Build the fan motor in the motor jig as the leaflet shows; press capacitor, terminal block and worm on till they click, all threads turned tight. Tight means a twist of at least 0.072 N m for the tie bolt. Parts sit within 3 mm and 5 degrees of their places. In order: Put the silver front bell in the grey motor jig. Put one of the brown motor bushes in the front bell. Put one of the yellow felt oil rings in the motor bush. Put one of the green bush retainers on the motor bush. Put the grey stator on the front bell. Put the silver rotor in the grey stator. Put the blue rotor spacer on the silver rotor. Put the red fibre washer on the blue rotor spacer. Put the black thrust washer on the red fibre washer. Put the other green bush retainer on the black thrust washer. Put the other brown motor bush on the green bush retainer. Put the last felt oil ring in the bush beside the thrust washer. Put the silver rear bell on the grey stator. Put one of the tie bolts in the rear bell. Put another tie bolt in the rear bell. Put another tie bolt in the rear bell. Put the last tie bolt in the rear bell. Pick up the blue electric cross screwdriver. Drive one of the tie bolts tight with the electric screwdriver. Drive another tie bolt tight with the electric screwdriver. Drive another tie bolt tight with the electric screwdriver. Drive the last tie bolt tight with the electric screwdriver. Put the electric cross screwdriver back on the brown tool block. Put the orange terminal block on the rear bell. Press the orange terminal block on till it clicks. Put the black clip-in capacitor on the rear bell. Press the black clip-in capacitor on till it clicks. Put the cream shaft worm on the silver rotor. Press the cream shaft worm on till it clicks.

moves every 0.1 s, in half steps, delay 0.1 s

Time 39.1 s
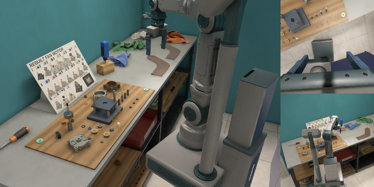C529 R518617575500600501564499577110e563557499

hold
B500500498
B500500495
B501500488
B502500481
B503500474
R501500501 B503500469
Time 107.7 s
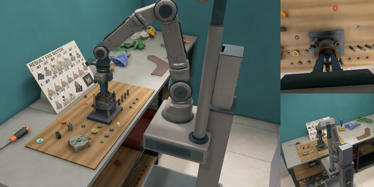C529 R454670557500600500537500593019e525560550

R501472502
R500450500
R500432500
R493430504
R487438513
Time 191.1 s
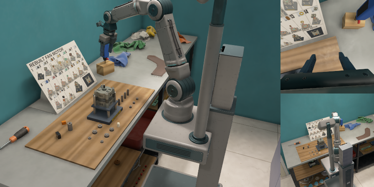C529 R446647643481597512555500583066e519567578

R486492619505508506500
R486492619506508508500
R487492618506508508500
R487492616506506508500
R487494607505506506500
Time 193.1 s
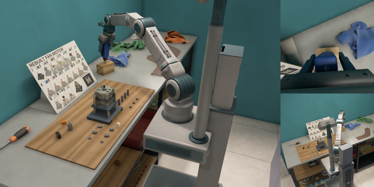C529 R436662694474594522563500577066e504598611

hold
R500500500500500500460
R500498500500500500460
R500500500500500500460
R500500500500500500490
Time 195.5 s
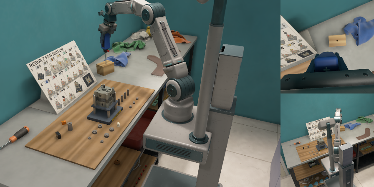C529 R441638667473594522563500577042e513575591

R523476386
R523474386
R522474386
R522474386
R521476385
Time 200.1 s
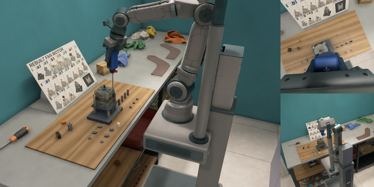C529 R462625563473594522563500577042e564559535

hold
R498518501
hold
hold
hold
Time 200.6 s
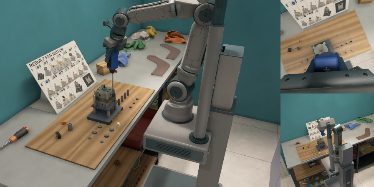C529 R462625563473594522563500577042e563559535

hold
hold
hold
hold
hold
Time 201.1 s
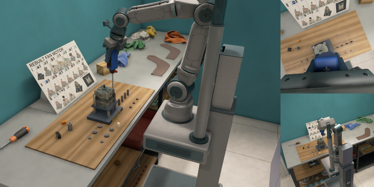C529 R462625563473594521562500578042e563559536

hold
hold
hold
R501508502e497500490
R501500502
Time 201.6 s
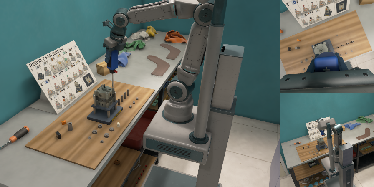C529 R462625563473594521562500579042e564559536

R500498500500502500500
R500496500500500500500
R500494500500498500500
R500492500500496500500
R500490500500496500500
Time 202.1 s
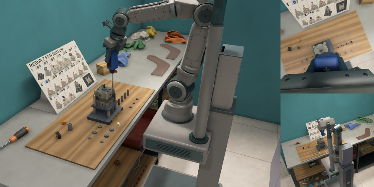C529 R462625563473594521561500579042e564559534

R500490500500496500500
R500488500
R500482500500498500500
R502484499
hold
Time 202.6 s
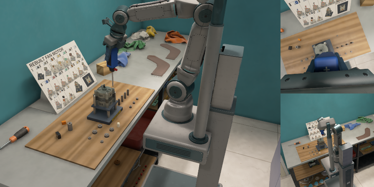C529 R462622563473594520559500581042e564559535

hold
hold
R494486487
R487476470
R480476452
R478488442
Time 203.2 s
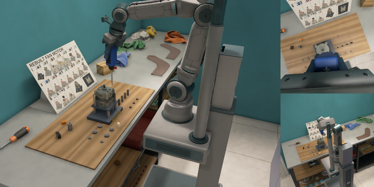C529 R461619560473594520559500581042e564559535

R477494445
R481498453
R488498472
hold
hold
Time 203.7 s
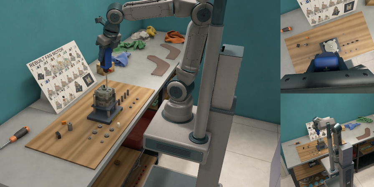C529 R456618548473594520559500581042e560558536

hold
hold
R500514500
R499530498
R499534498
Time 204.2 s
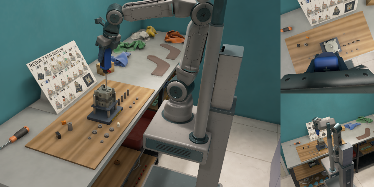C529 R456621548473594520559500581042e560558536

R499526498
R502520499
R503518501
R500516500
R498518501
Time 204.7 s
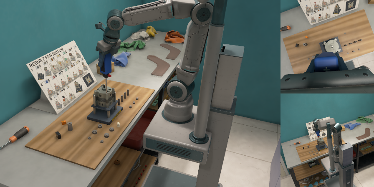C529 R456624548472594520559500581042e559558536

hold
R499518503
hold
hold
hold
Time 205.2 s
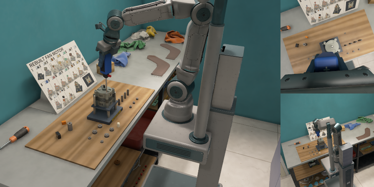C529 R456624548472594520559500581042e559558536

hold
hold
hold
R498516501
hold
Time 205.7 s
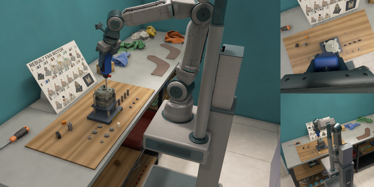C529 R456625548472594520559500581042e559558536

R498518501
hold
hold
hold
hold
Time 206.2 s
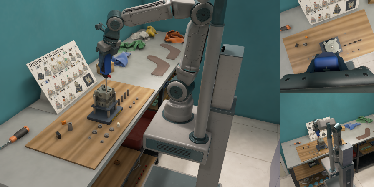C529 R456625548472594521559500581042e559558536

hold
R499516503
hold
hold
hold
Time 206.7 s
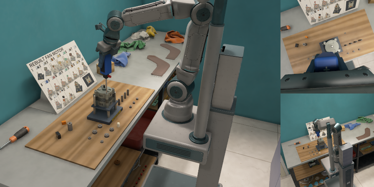C529 R456625548472594520559500581042e559558536

hold
hold
hold
hold
R501506502
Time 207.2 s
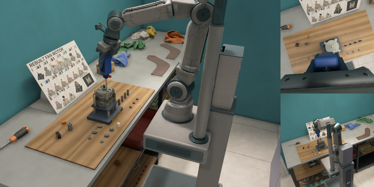C529 R456625548472594520557500582042e559558536

R501500502
R500496500500502500500
R500496500500500500500
R500494500500498500500
R500492500500496500500
R500490500500496500500
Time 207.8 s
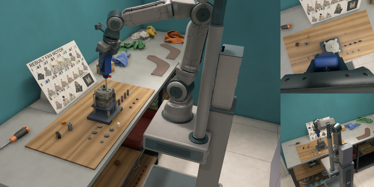C529 R456625548472594519556500583042e559558536

R500490500500496500500
R500486500
R502482499500498500500
R503484501
hold
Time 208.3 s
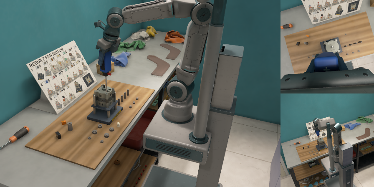C529 R456622548471594518554500584042e560558536

hold
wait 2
R487486504
R470476513
R451478522
R442490527
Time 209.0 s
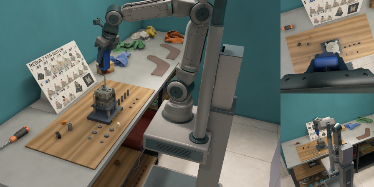C529 R453619549471594519554500584042e558558537

R444496526
R454498521
R473498513
hold
R500498500
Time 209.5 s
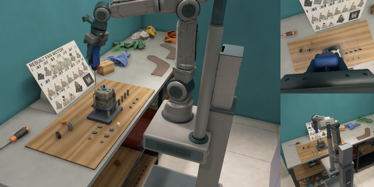C529 R441618554472594518554500584042e546557544

hold
hold
R500514500
R501528497
R501532497
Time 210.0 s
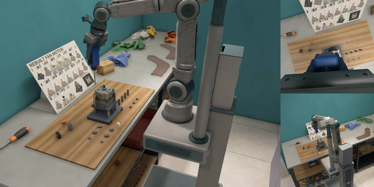C529 R441619554471594519554500584042e546557544

R500524500
R502520499
R500518500
R500516500
hold
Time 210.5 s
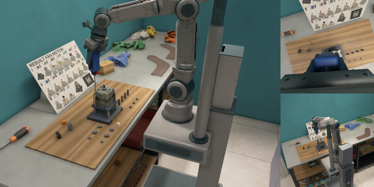C529 R441624554471594519554500584042e545557544

hold
hold
hold
R500516500
hold
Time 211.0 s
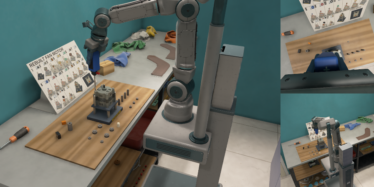C529 R441624554471594519554500584042e545557544

R500516500
hold
R499516503
hold
hold
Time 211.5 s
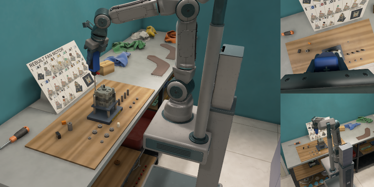C529 R441624554471594519554500584042e545557544

R498516501
hold
hold
R500516500
hold
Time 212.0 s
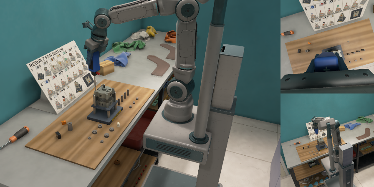C529 R441625554471594519554500584042e545557544

hold
hold
hold
hold
hold
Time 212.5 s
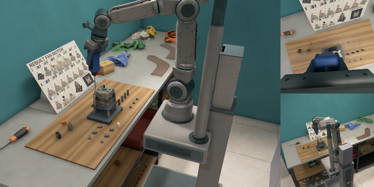C529 R441625554471594519554500584042e545557544

hold
hold
hold
hold
R501506502
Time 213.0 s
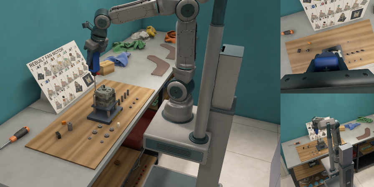C529 R441625554471594519553500585042e545557544

R501500502
R501496502500502500500
R501494502500500500500
R501494502500498500500
R500492500500496500500
